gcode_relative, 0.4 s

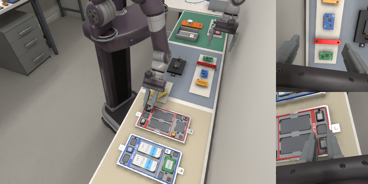R 416 -239 900, 28 -62 -74, -91 -41 0, 23. L 457 220 1012, 9 -24 -97, -95 -31 -2, 94. Camera 756 -625 1550, -49 46 -74, 69 73 0

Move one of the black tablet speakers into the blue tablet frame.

T1 G91 G1 X-0.1 Y-0.3 Z-3.6 A0.0 B0.0 C0.5 S23.1
